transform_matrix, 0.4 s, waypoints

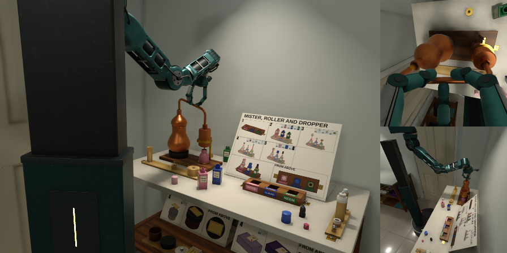R 575 -249 1102, 15 23 -96, -89 -39 -23, 19, tips 0 -22 152, 19 11 152, -8 5 147. Base. Camera -758 -288 1251, 98 3 -20, 4 -100 2
matrix: 0.428 -0.891 0.152 0.575 -0.893 -0.390 0.225 -0.249 -0.141 -0.232 -0.962 1.102; gripper: 0.019; thumb: 0.000 -0.022 0.152; index: 0.019 0.011 0.152; middle: -0.008 0.005 0.147
base: 0.000 0.000 0.000

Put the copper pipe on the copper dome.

matrix: 0.428 -0.891 0.152 0.575 -0.893 -0.390 0.224 -0.249 -0.140 -0.232 -0.963 1.091; gripper: 0.004; thumb: 0.000 -0.019 0.151; index: 0.015 0.009 0.151; middle: 0.002 -0.001 0.141
